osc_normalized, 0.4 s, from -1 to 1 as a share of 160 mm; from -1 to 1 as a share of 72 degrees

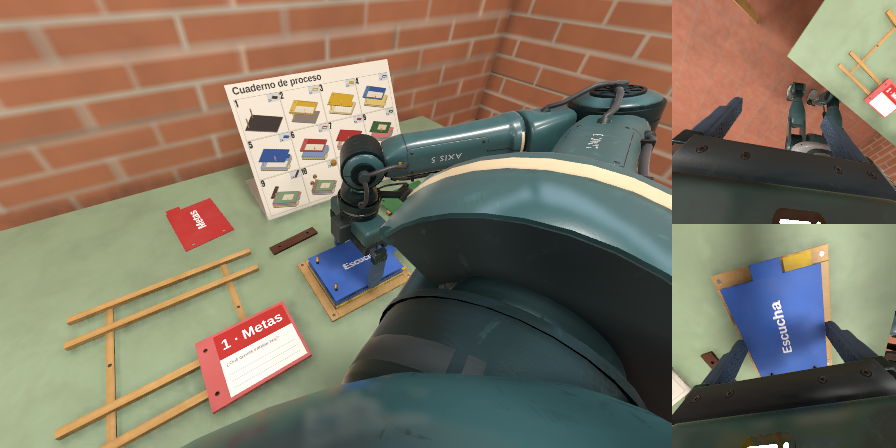R 261 -377 42, -1 0 -100, -92 40 1, 109. L 304 284 322, 0 0 -100, 0 -100 0, 110. Base. Head -54 43. Camera 79 -67 465, 43 -59 -68, -81 -59 0

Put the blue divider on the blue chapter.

[0.000, 0.000, -0.040, 0.000, 0.000, 0.000, -0.89, 0.000, 0.000, 0.000, 0.000, 0.000, 0.000, -1.00, 0.000, 0.000, 0.000, 0.000, 0.000]
